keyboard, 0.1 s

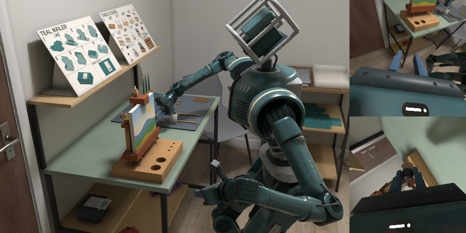R -121 726 1684, -56 46 -69, 46 87 20, 29. L 70 668 967, -48 48 73, 83 1 55, 32. Base. Camera 835, -1 39 92, 100 3 0

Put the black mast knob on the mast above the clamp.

R> a12 r16 s11 i2 q3 l1 x29
